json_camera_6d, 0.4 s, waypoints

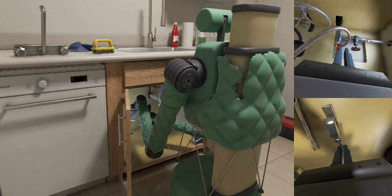R 28 352 1829, -5 93 35, -76 19 -63, 8. L -121 131 1899, -35 55 76, -89 5 -45, 9. Base. Camera 906, 1 -96 -28
{"right": {"position": [0.028, 0.352, 1.829], "rotation": [0.653, 0.300, -0.696, -0.756, 0.193, -0.626], "gripper": 0.008}, "left": {"position": [-0.121, 0.131, 1.899], "rotation": [0.279, 0.835, -0.474, -0.894, 0.047, -0.445], "gripper": 0.009}, "base": [0.000, 0.000, 0.000]}

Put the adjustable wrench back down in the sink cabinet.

{"right": {"position": [0.034, 0.388, 1.829], "rotation": [0.678, 0.139, -0.722, -0.734, 0.187, -0.653], "gripper": 0.000}, "left": {"position": [-0.145, 0.114, 1.967], "rotation": [0.336, 0.795, -0.505, -0.891, 0.095, -0.444], "gripper": 0.000}, "base": [0.000, 0.000, 0.000]}
